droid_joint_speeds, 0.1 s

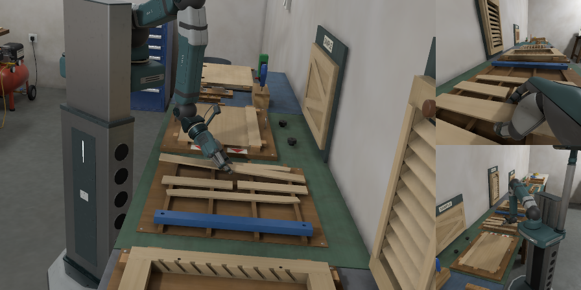R joints 99 56 128 -60 59, 19 -504 21, 44 -56 -71, -79 -61 0, 25, tips 15 19 124, 15 74 125, 6 44 65. Torso joints 692. Base. Camera -1102 -1304 643, 74 56 -37, 63 -77 8

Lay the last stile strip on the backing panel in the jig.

[0.00, -0.61, 0.27, 0.34, 0.00, 0.89, 0.000, 0.000, 0.000, 0.000, 0.000, 0.000, 0.000, 0.010, -0.014, -0.001, 0.000, 0.000, 0.00]
